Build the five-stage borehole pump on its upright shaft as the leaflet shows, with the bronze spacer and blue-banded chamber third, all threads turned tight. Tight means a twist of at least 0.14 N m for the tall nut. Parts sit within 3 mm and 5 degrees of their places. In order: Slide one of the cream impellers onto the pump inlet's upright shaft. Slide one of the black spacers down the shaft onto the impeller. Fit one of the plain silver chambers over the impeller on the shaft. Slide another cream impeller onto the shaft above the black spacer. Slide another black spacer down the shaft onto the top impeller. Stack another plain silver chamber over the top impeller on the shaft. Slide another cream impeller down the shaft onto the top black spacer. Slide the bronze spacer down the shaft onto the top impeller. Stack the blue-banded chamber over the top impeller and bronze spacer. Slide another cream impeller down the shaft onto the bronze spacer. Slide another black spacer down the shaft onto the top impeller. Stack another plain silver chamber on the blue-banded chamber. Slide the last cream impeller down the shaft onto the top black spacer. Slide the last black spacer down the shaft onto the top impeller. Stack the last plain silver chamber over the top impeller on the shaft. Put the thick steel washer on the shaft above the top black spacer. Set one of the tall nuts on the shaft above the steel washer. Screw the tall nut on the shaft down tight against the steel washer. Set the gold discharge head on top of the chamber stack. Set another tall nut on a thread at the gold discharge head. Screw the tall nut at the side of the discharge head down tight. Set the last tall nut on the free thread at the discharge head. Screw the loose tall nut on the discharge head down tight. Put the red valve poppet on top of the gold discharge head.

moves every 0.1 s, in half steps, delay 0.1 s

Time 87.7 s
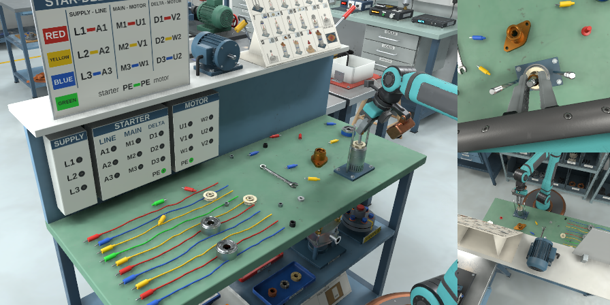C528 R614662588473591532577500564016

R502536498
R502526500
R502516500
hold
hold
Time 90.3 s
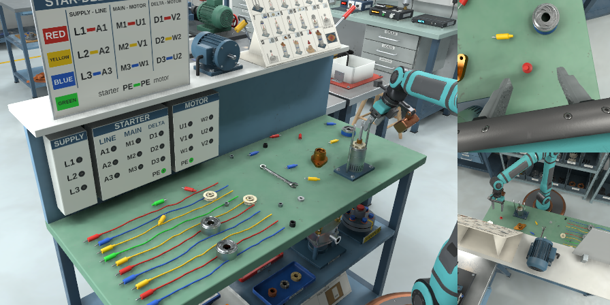C528 R636677635473591532577500564071

R475532601
R469530581
R466528561
R466524545
R477516527
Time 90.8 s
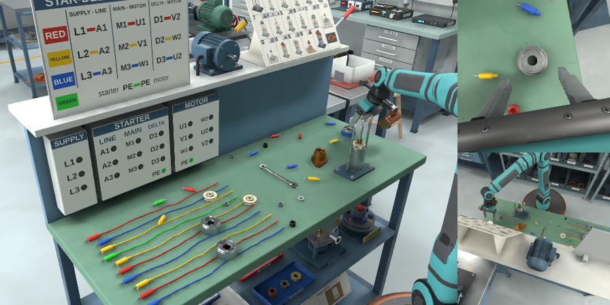C528 R631684655473591532577500564074

hold
hold
hold
hold
hold
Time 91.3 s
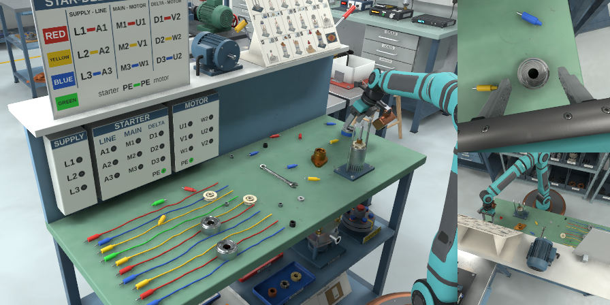C528 R628686659473591533577500564074

hold
R498496496
R496496496
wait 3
R498514498
R496532500
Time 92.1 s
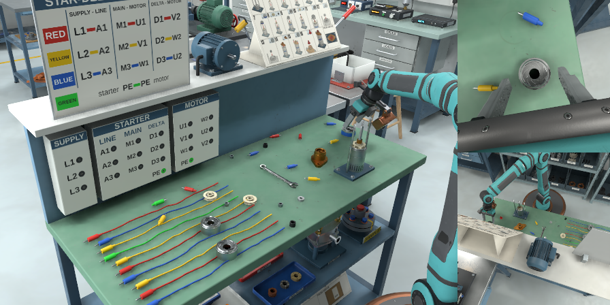C528 R628686659473591533577500564074

R496540502
R498536500
R500528498
R500522498
R500512498
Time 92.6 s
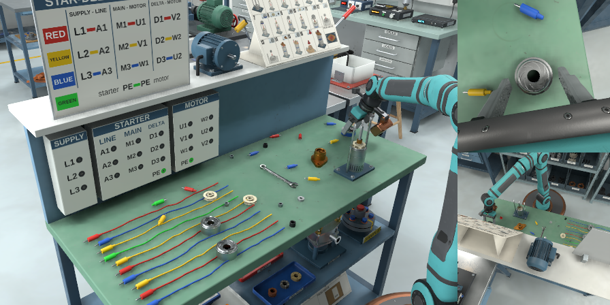C528 R627694659473591533577500564074

hold
hold
R500498498500500500477
hold
hold
